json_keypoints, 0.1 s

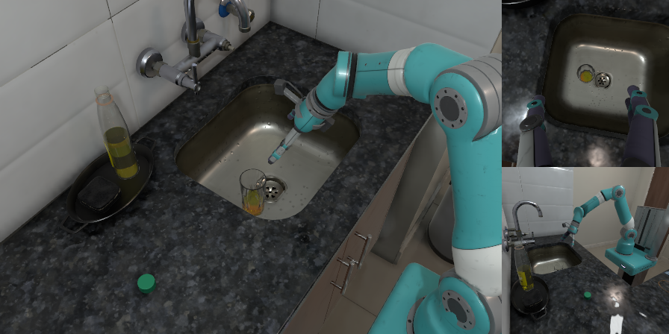R 498 -149 969, 47 10 -87, 20 -98 0, 106, tips 0 -64 122, 10 63 123, -10 63 123. Camera 157 436 1685, 38 -52 -77, -81 -59 -1
{"arm": {"points": [441.3, -161.5, 1073.6, 485.3, -87.5, 969.0, 511.0, -210.7, 968.4], "thumb": [0.0, -63.7, 122.5], "index": [9.7, 62.6, 123.2], "middle": [-9.7, 62.5, 123.3]}}

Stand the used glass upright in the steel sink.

{"arm": {"points": [441.2, -161.8, 1076.2, 484.8, -87.6, 971.5, 510.7, -210.8, 970.7], "thumb": [0.0, -63.3, 122.4], "index": [9.7, 62.5, 123.3], "middle": [-9.7, 62.4, 123.3]}}
